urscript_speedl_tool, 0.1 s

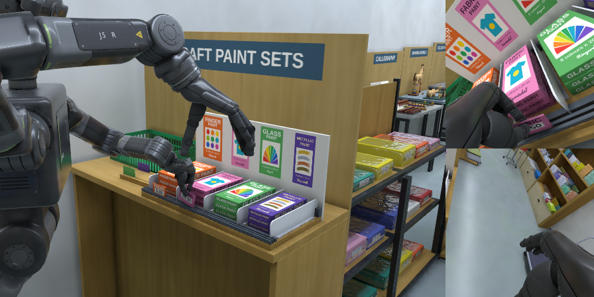R -10 208 767, 0 100 0, 97 0 22, 96, tips 15 -12 123, 21 106 124, 4 106 125, -13 107 122, -28 104 102. L -114 531 1378, 4 99 16, -55 16 -82, 0, tips 16 -38 124, 17 -51 125, 7 -45 63, -10 -43 56, -22 -42 51. Base. Camera 613, 0 26 97, 100 -2 0

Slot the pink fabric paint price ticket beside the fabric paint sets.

speedl(in_tool([0.000, 0.000, 0.000, 0.00, 0.00, 0.00]), a=5) # right
rq_move(0) # right
set_thumb([0.000, 0.000, 0.000]) # right
set_index([0.000, 0.000, 0.000]) # right
set_middle([0.000, 0.000, 0.000]) # right
set_ring([0.000, 0.000, 0.000]) # right
set_little([0.000, 0.000, 0.000]) # right
speedl(in_tool([0.001, 0.002, 0.013, 0.00, 0.00, 0.00]), a=5) # left
rq_move(255) # left
set_thumb([0.000, 0.000, 0.000]) # left
set_index([0.000, 0.000, 0.000]) # left
set_middle([0.000, 0.000, 0.000]) # left
set_ring([0.000, 0.000, 0.000]) # left
set_little([0.000, 0.000, 0.000]) # left
set_base([0.000, 0.000, 0.00])
